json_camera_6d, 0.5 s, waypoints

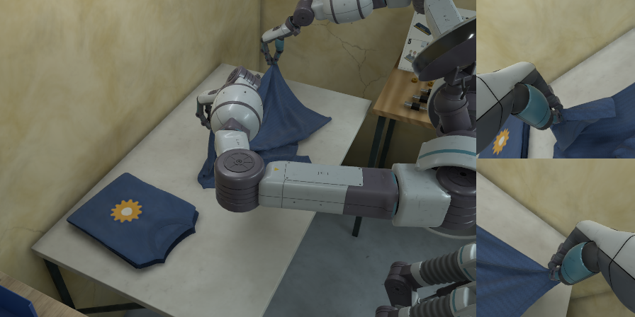R 140 -410 1999, 0 74 67, -93 -25 28, 0, tips 20 47 154, 30 65 156, 5 64 154. L -90 -125 1662, -6 72 69, 87 37 -31, 0, tips 20 -45 154, 29 -64 155, 6 -60 153. Base. Camera 1989, -1 -75 -66
{"right": {"position": [0.140, -0.410, 1.999], "rotation": [-0.372, 0.620, -0.691, -0.928, -0.247, 0.277], "gripper": 0.000, "thumb": [0.020, 0.047, 0.154], "index": [0.030, 0.065, 0.156], "middle": [0.005, 0.064, 0.154]}, "left": {"position": [-0.090, -0.125, 1.662], "rotation": [0.481, -0.584, 0.654, 0.875, 0.374, -0.309], "gripper": 0.000, "thumb": [0.020, -0.045, 0.154], "index": [0.029, -0.064, 0.155], "middle": [0.006, -0.060, 0.153]}, "base": [0.000, 0.000, 0.000]}

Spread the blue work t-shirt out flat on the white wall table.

{"right": {"position": [0.143, -0.421, 1.994], "rotation": [-0.381, 0.614, -0.692, -0.924, -0.281, 0.259], "gripper": 0.000, "thumb": [0.025, 0.082, 0.140], "index": [0.028, 0.041, 0.145], "middle": [0.007, 0.055, 0.149]}, "left": {"position": [-0.090, -0.125, 1.661], "rotation": [0.481, -0.584, 0.654, 0.874, 0.374, -0.308], "gripper": 0.000, "thumb": [0.025, -0.077, 0.141], "index": [0.029, -0.041, 0.145], "middle": [0.007, -0.053, 0.149]}, "base": [0.000, 0.000, 0.000]}
